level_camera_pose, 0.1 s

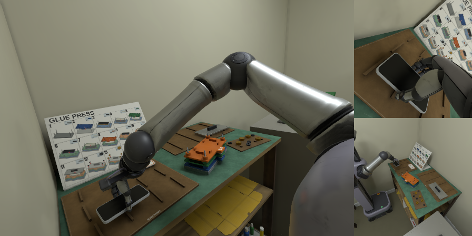R -183 309 373, -6 100 -6, -71 0 70, 60, tips 13 2 105, 17 74 105, 3 75 105, -11 75 102. Base. Camera 366, -2 24 97, 100 10 0
R454577343494600494429500570060t500500500i500500500m500500500r500500500 B500500500

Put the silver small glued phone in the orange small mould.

R465573354494600494427500568045t501523499i500487499m500493499r500497500
